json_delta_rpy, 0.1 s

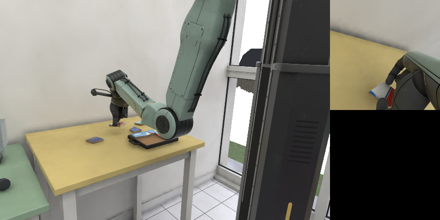R 488 -373 806, 1 0 -100, 22 -98 0, 20, tips 23 29 129, 23 82 131, 8 53 77, -13 51 68. Camera 94 597 1138, 16 -96 -24, -98 -17 4

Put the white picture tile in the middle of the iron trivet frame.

{"arm": {"position": {"x": -21.7, "y": 5.4, "z": 2.4}, "rotation": {"roll": 0.0, "pitch": 0.0, "yaw": 5.5}, "grip": 0.04}}
